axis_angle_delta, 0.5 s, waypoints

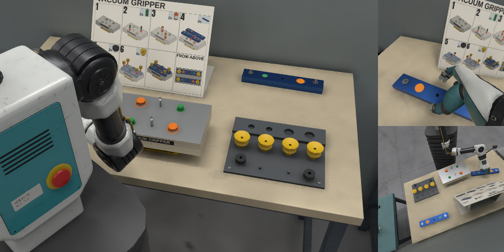R 486 -411 57, 39 9 -92, 22 -97 0, 68, tips 15 5 124, 24 88 125, 7 88 125, -10 40 66, -22 39 60. Base. Camera -570 155 938, 50 -54 -68, -73 -68 -1

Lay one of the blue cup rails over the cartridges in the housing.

position: -0.3 0.2 -3.2; rotation: -0.53 0.14 0.84 0.2; gripper: 5.8; thumb: 0.0 0.5 0.0; index: 0.0 -0.5 0.0; middle: 0.0 -0.5 0.0; ring: 0.0 0.0 0.0; little: 0.0 0.0 0.0
base: 0.0 0.0 0.0
